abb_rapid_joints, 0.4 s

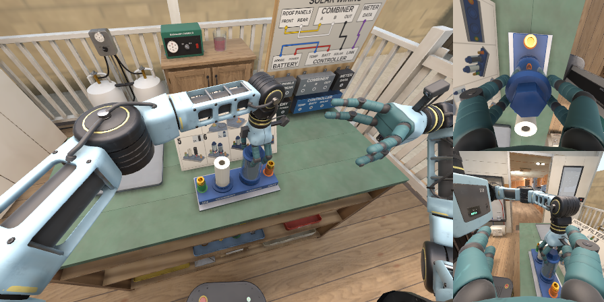R joints 17 42 18 100 -46 103 -148, 391 -264 1235, -9 99 -7, 99 9 6, 112, tips 19 -66 131, 19 66 131, -19 66 131, -19 -66 131. L joints 90 -9 -92 58 -89 88 -98, 490 -103 1045, 1 0 -100, -96 -28 -1, 56, tips 19 36 131, 19 -36 131, -19 -36 131, -19 36 131. Torso joints 788. Base. Camera 131 -5 1484, 65 -2 -76, -3 -100 0
T_ROB_R: MoveAbsJ [16.5,41.8,18.0,99.5,-45.9,103.3,-147.9], vmax, fine, tool0;
T_ROB_R: g_MoveTo 111.7;
T_ROB_R: Set_thumb [18.6,-65.9,131.1];
T_ROB_R: Set_index [18.6,65.7,131.2];
T_ROB_R: Set_middle [-18.6,65.7,131.2];
T_ROB_R: Set_ring [-18.6,-65.7,131.2];
T_ROB_L: MoveAbsJ [90.0,-8.7,-92.0,57.5,-89.3,87.7,-97.5], vmax, fine, tool0;
T_ROB_L: g_MoveTo 55.8;
T_ROB_L: Set_thumb [19.1,35.5,130.5];
T_ROB_L: Set_index [18.6,-36.5,130.9];
T_ROB_L: Set_middle [-18.6,-35.9,130.8];
T_ROB_L: Set_ring [-18.6,35.7,130.9];
Set_torso [787.8];
Set_base [0.0,0.0,0.0];

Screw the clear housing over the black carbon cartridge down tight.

T_ROB_R: MoveAbsJ [16.5,41.8,18.0,99.4,-45.9,103.3,-148.0], vmax, fine, tool0;
T_ROB_R: Set_thumb [18.6,-65.8,131.2];
T_ROB_L: MoveAbsJ [90.0,-8.7,-92.1,57.5,-89.5,87.6,-157.4], vmax, fine, tool0;
T_ROB_L: g_MoveTo 41.1;
T_ROB_L: Set_thumb [18.8,25.3,129.0];
T_ROB_L: Set_index [18.6,-18.9,128.4];
T_ROB_L: Set_middle [-18.6,-19.4,128.2];
T_ROB_L: Set_ring [-18.6,18.7,128.2];
